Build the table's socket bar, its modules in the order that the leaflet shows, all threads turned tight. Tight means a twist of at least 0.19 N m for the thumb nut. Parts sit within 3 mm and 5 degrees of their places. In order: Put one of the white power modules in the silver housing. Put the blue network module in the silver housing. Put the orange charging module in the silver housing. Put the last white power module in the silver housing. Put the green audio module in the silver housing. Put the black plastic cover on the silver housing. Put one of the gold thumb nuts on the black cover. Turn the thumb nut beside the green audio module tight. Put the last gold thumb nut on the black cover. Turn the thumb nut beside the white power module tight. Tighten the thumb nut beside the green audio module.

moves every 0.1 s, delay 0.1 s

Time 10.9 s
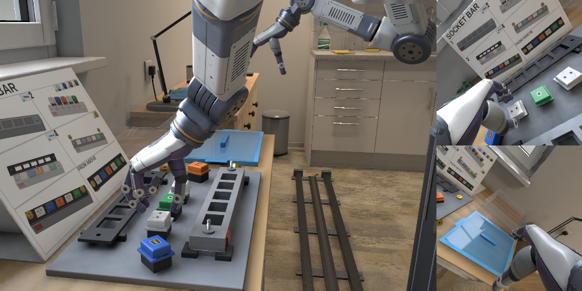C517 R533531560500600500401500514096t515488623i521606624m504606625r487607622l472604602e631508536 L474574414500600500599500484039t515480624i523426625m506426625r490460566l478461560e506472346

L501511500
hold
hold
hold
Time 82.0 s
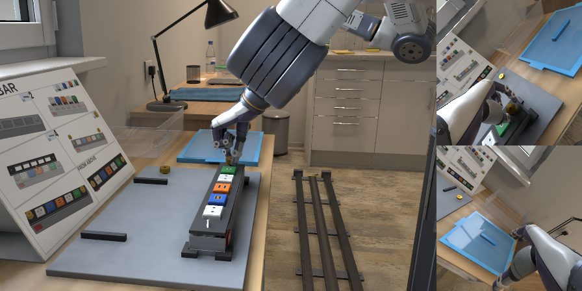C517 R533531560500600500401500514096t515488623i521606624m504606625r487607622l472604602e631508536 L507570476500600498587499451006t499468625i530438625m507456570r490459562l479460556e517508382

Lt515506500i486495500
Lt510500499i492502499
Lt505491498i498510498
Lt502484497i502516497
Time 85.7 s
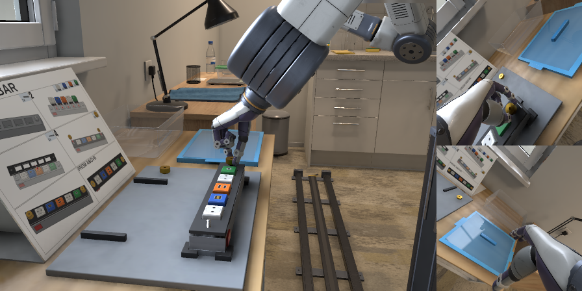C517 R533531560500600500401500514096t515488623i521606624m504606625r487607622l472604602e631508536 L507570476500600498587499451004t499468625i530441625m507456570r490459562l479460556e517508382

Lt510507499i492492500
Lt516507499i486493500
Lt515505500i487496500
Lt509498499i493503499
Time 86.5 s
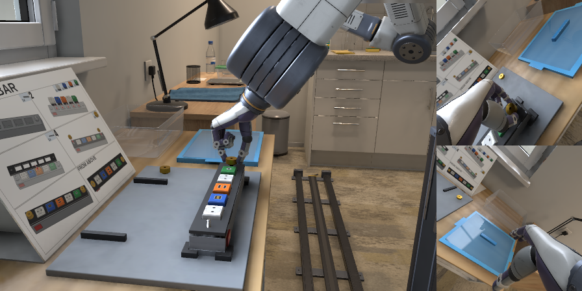C517 R533531560500600500401500514096t515488623i521606624m504606625r487607622l472604602e631508536 L507570476500600498587499451010t517471624i516435625m507456570r490459562l479460556e517508382

Lt496485496i503516495
Lt497484496i504516495
Lt497483496i505516495
Lt497482496i504516495
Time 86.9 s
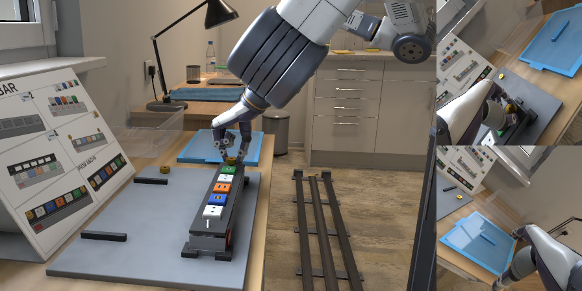C517 R533531560500600500401500514096t515488623i521606624m504606625r487607622l472604602e631508536 L507570476500600498587499451010t513471625i517436626m507456570r490459562l479460556e517508382

Lt498481496i502517495
Lt500481497i500517495
Lt502481497
Lt496496500i503502500
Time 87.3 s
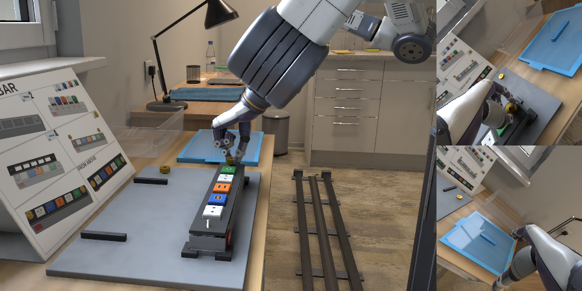C517 R533531560500600500401500514096t515488623i521606624m504606625r487607622l472604602e631508536 L507570476501600498587499451004t504468625i526441625m507456570r490459562l479460556e517508382

Lt495499500i504499500
Lt496501499i505497499
Lt499502499i501495499
Lt506506499i494493500
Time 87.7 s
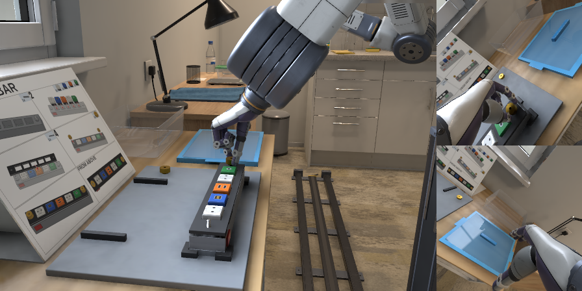C517 R533531560500600500401500514096t515488623i521606624m504606625r487607622l472604602e631508536 L507570476500600498587499451004t499467625i530441625m507456570r490459562l479460556e517508382

Lt513508500i487492501
Lt516507500i486495500
Lt511501500i491500500
Lt505492499i497508499
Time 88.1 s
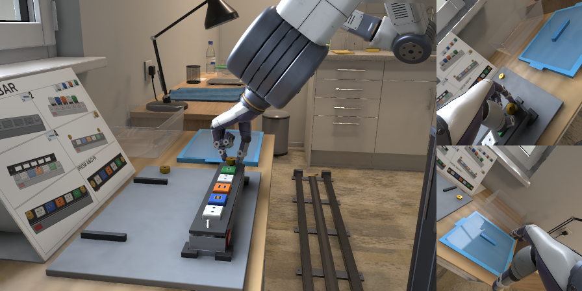C517 R533531560500600500401500514096t515488623i521606624m504606625r487607622l472604602e631508536 L507570476500600498587499451015t511474625i519432625m507456570r490459562l479460556e517508382

Lt502485497i501515497
Lt501483496i502517496
Lt497485496
Li503516495
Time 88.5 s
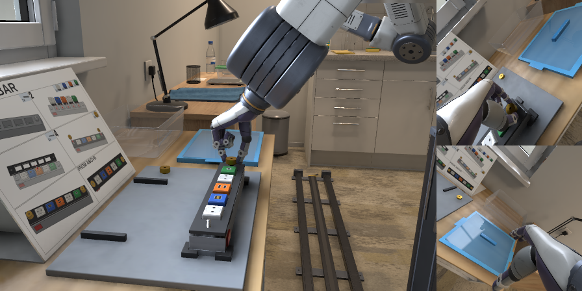C517 R533531560500600500401500514096t515488623i521606624m504606625r487607622l472604602e631508536 L507570476500600498587499451010t516471624i515435626m507456570r490459562l479460556e517508382

Lt496484496i504516495
Li505517495
Lt497482496
Lt499481496i503517494
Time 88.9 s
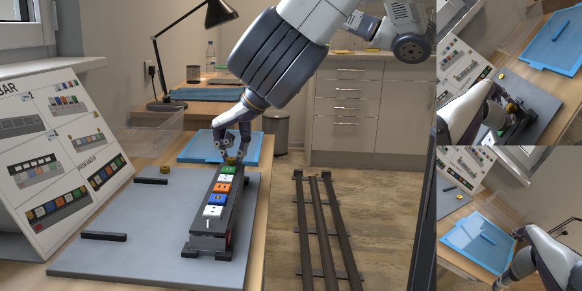C517 R533531560500600500401500514096t515488623i521606624m504606625r487607622l472604602e631508536 L507570476500600498587499451008t509470624i521437626m507456570r490459562l479460556e517508382

Li502517495
Lt502481497i500517495
hold
Lt497499500i503500500
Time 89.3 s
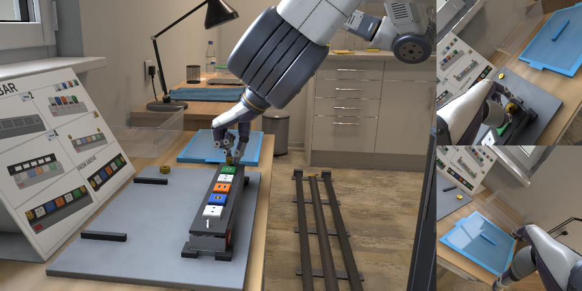C517 R533531560500600500401500514096t515488623i521606624m504606625r487607622l472604602e631508536 L507570476501600498587499451002t502466624i527442625m507456570r490459562l479460556e517508382

Lt496501500i505498500
Lt497503500i503496500
L499501500t503505500i498494500
Lt511508500i490492500
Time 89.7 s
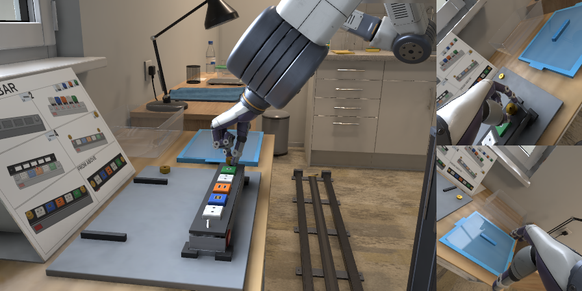C517 R533531560500600500401500514096t515488623i521606624m504606625r487607622l472604602e631508536 L507571476500600498587499451006t499468625i530438625m507456570r490459562l479460556e517508382

Lt516507500i486493500
Lt513503500i488497500
Lt507496499i494505499
Lt503488497i500513497
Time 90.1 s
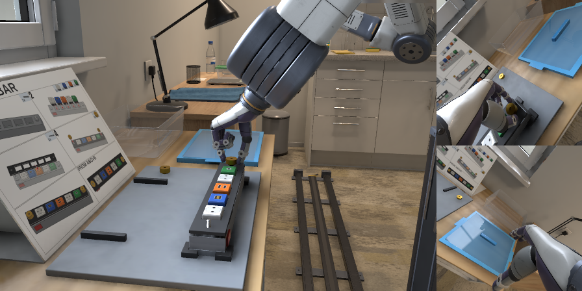C517 R533531560500600500401500514096t515488623i521606624m504606625r487607622l472604602e631508536 L507571476500600498587499451015t515474625i516432625m507456570r490459562l479460556e517508382

Lt501484496i502517496
Lt497485496i502515496
Li502515496
Lt497485496i503515495
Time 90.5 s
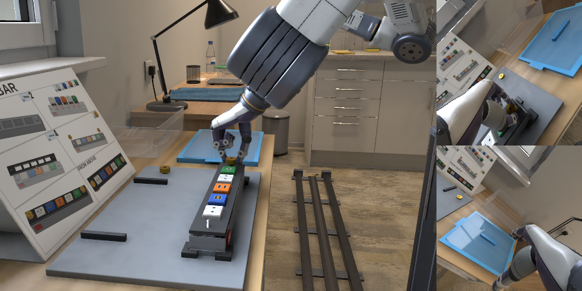C517 R533531560500600500401500514096t515488623i521606624m504606625r487607622l472604602e631508536 L507571476500600498587499451010t515471624i515436625m507456570r490459562l479460556e517508382

Lt497484496i504515495
Lt498483496i505516495
Lt498482496i504516495
Lt499481497i503516495
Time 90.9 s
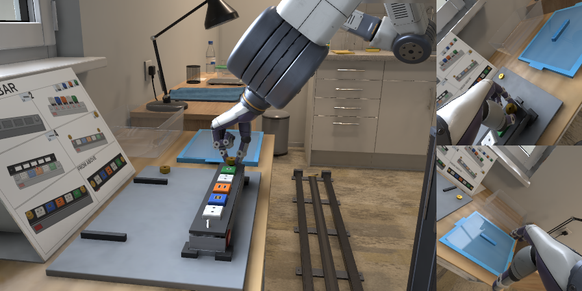C517 R533531560500600500401500514096t515488623i521606624m504606625r487607622l472604602e631508536 L507571476500600498587499451008t508470624i522438625m507456570r490459562l479460556e517508382

Lt501481497i501517495
Lt503481497
Lt497497500i503502500
Lt496500500i504498500
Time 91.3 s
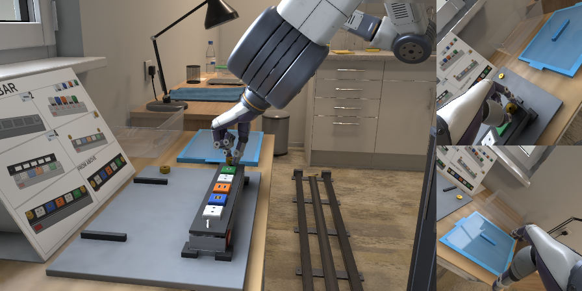C517 R533531560500600500401500514096t515488623i521606624m504606625r487607622l472604602e631508536 L507571476500600498587499451002t502466625i527442625m507456570r490459562l479460556e517508382

Lt496501500i504497500
Lt501504500i500495500
Lt507507499i493493500
Lt514508499i487493500
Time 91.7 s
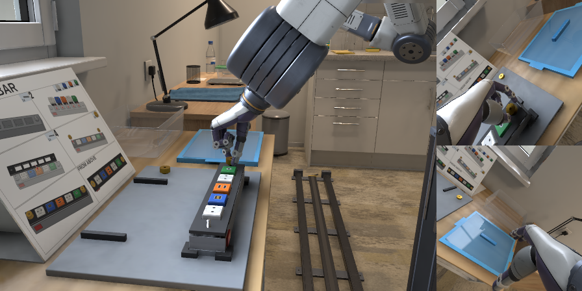C517 R533531560500600500401500514096t515488623i521606624m504606625r487607622l472604602e631508536 L507571476500600498587499451007t500468625i530438625m507456570r490459562l479460556e517508382

Lt515506500i486495500
Lt510499500i491501500
Lt505491498i498509498
Lt502484497i502516497
